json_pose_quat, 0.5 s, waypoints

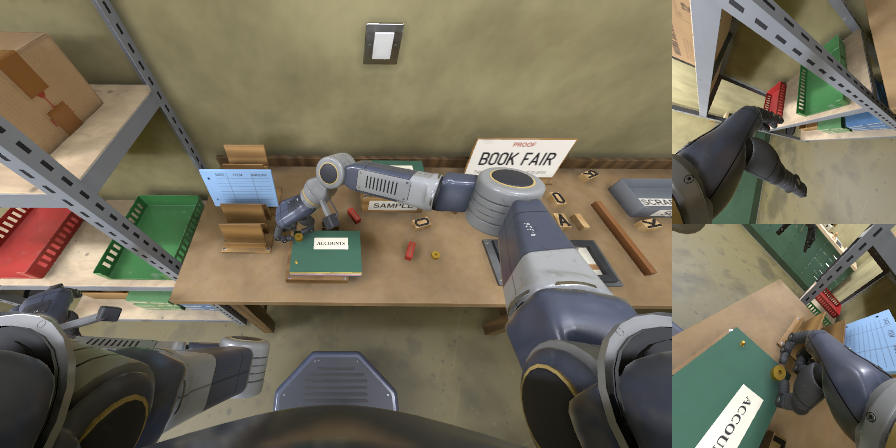R 450 109 54, -1 0 -100, -16 99 0, 11, tips 11 26 108, 25 61 109, 7 44 70, -9 39 63, -22 40 57. L 226 543 85, -6 34 -94, -85 -51 -13, 96, tips 15 12 123, 21 -106 124, 4 -106 125, -13 -107 122, -28 -104 102. Base. Head 0 56. Camera 104 1 628, 56 0 -83, 0 -100 0
{"right": {"position": [0.450, 0.109, 0.054], "rotation": [0.004, 0.082, -0.997, 0.000], "gripper": 0.011, "thumb": [0.011, 0.026, 0.108], "index": [0.025, 0.061, 0.109], "middle": [0.007, 0.044, 0.070], "ring": [-0.009, 0.039, 0.063], "little": [-0.022, 0.040, 0.057]}, "left": {"position": [0.226, 0.543, 0.085], "rotation": [0.135, -0.862, 0.475, 0.112], "gripper": 0.096, "thumb": [0.015, 0.012, 0.123], "index": [0.021, -0.106, 0.124], "middle": [0.004, -0.106, 0.125], "ring": [-0.013, -0.107, 0.122], "little": [-0.028, -0.104, 0.102]}, "base": [0.000, 0.000, 0.000], "head": [0.001, 0.977]}

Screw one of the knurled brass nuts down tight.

{"right": {"rotation": [0.003, 0.081, -0.997, 0.000], "gripper": 0.000, "thumb": [0.014, 0.037, 0.106], "index": [0.024, 0.049, 0.106], "little": [-0.021, 0.039, 0.057]}, "left": {"position": [0.227, 0.544, 0.085]}}
